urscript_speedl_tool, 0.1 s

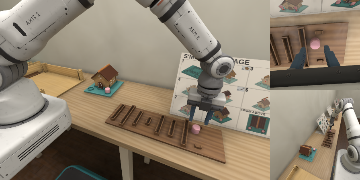R 241 368 382, 0 100 0, 92 0 -39, 43. Camera 448, -1 52 85, 100 1 0

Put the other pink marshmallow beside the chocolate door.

speedl(in_tool([0.000, -0.001, 0.088, 0.00, 0.00, 0.00]), a=5)
rq_move(155)
